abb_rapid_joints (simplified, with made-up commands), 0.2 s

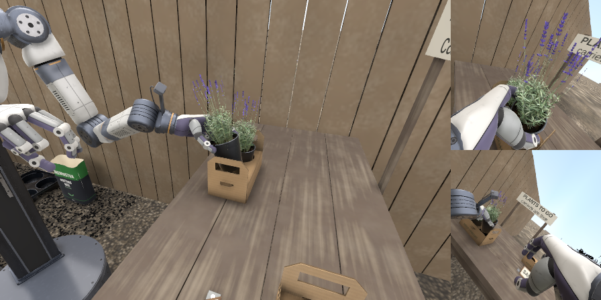R joints 68 28 -82 118 13 -54 65, 531 82 1033, 42 35 -84, 65 53 54, 46, tips 15 17 124, 24 78 125, 6 77 125, -10 40 66, -22 39 60. L joints 12 13 4 104 -33 -58 114, 637 418 965, 91 2 -42, -1 -100 -7, 76, tips 14 -4 124, 24 -96 125, 6 -94 125, -10 -43 56, -22 -42 51. Torso joints 722. Base. Camera 964 -16 1241, -52 71 -48, 80 60 2
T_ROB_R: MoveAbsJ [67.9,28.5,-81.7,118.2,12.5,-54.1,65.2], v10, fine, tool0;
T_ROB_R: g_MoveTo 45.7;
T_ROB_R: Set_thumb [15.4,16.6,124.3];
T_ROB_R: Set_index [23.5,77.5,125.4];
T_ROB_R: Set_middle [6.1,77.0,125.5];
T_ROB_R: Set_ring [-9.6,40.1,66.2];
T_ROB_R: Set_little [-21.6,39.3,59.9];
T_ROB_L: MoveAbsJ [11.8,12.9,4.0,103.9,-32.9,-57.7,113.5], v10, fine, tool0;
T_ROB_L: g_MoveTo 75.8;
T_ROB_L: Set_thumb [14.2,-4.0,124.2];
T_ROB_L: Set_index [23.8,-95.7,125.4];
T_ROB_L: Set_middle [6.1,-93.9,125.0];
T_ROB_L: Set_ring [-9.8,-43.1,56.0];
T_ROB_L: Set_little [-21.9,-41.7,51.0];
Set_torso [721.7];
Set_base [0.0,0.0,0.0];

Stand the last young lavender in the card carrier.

T_ROB_R: MoveAbsJ [67.9,28.5,-81.7,118.3,12.5,-54.2,65.2], v10, fine, tool0;
T_ROB_R: g_MoveTo 45.9;
T_ROB_R: Set_thumb [15.6,16.6,124.4];
T_ROB_R: Set_index [23.5,77.2,125.7];
T_ROB_R: Set_middle [6.4,76.8,124.8];
T_ROB_R: Set_ring [-9.6,40.1,66.3];
T_ROB_R: Set_little [-21.0,39.2,59.7];
T_ROB_L: MoveAbsJ [11.2,12.3,4.2,102.2,-34.2,-55.7,114.9], v80, fine, tool0;
T_ROB_L: g_MoveTo 61.1;
T_ROB_L: Set_thumb [16.9,-22.0,124.0];
T_ROB_L: Set_index [22.9,-86.3,126.4];
T_ROB_L: Set_middle [6.3,-84.4,125.1];
T_ROB_L: Set_ring [-9.9,-43.3,55.9];
T_ROB_L: Set_little [-21.5,-41.7,50.9];
Set_base [0.2,0.1,0.0];
